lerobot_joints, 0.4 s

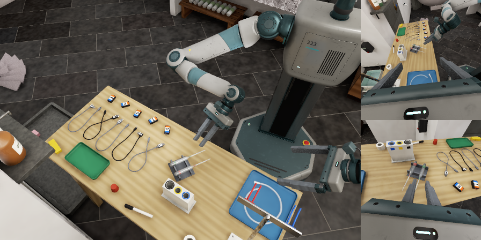R joints 40 59 -61 140 -165 103 95, 538 -364 98, 65 -33 -69, -49 -87 -5, 30. L joints 66 22 -40 91 98 -87 143, 632 -16 310, -9 -79 -61, -99 13 -1, 128. Torso joints 668. Camera 1141 -159 1133, -53 -26 -81, -41 91 -2
{"right_j1.pos": 40.1, "right_j2.pos": 58.6, "right_j3.pos": -60.7, "right_j4.pos": 140.2, "right_j5.pos": -164.6, "right_j6.pos": 102.8, "right_j7.pos": 94.5, "right_grip.pos": 23, "left_j1.pos": 65.6, "left_j2.pos": 21.9, "left_j3.pos": -40.0, "left_j4.pos": 91.3, "left_j5.pos": 97.8, "left_j6.pos": -86.5, "left_j7.pos": 143.2, "left_grip.pos": 100, "t1.pos": 667.8}

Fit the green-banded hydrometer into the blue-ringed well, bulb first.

{"right_j1.pos": 48.4, "right_j2.pos": 50.8, "right_j3.pos": -73.7, "right_j4.pos": 137.8, "right_j5.pos": -163.4, "right_j6.pos": 115.0, "right_j7.pos": 106.7, "right_grip.pos": 23, "left_j1.pos": 65.5, "left_j2.pos": 22.0, "left_j3.pos": -40.0, "left_j4.pos": 91.3, "left_j5.pos": 97.9, "left_j6.pos": -86.5, "left_j7.pos": 143.2, "left_grip.pos": 100, "t1.pos": 668.1}
